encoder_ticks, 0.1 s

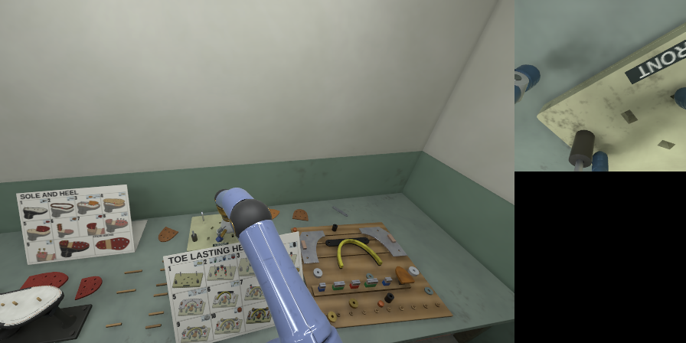R joints -19 62 -5 65 -3 53 -7, 644 132 36, 3 -12 -99, 91 42 -2, 123, tips 0 -67 147, 49 56 144, -58 34 146. Torso joints 584. Base. Camera 33 136 807, 82 -14 -56, -16 -99 0
1836,2751,1988,2787,2012,2655,1970,123,0,-67,147,49,56,144,-58,34,146,584,0,0,2048

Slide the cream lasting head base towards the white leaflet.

1822,2724,1994,2857,1994,2661,1936,109,0,-67,147,65,18,146,-59,33,147,584,0,0,2048
